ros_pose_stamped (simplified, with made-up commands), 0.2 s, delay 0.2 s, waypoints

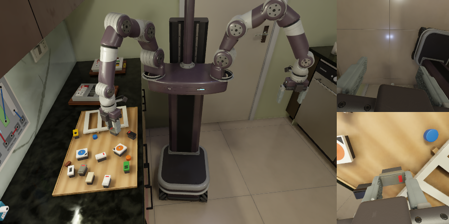R 358 -360 67, -1 0 -100, -47 -88 0, 44. L 181 526 137, 0 0 -100, 0 -100 0, 94. Base. Camera 1131 -27 770, -79 -6 -61, -6 100 -2
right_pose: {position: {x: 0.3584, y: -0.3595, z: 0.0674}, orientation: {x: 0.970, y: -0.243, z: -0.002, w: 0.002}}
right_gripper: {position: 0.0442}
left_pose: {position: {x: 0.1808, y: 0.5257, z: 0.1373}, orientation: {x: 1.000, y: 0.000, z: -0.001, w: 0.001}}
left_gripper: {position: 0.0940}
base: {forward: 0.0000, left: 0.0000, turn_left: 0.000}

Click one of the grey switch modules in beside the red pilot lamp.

right_pose: {position: {x: 0.3087, y: -0.3934, z: 0.1130}, orientation: {x: 0.969, y: -0.246, z: -0.005, w: 0.003}}
right_gripper: {position: 0.0343}
left_pose: {position: {x: 0.1801, y: 0.5258, z: 0.1374}, orientation: {x: 1.000, y: 0.000, z: 0.000, w: 0.001}}
base: {forward: 0.0000, left: 0.0001, turn_left: -0.001}
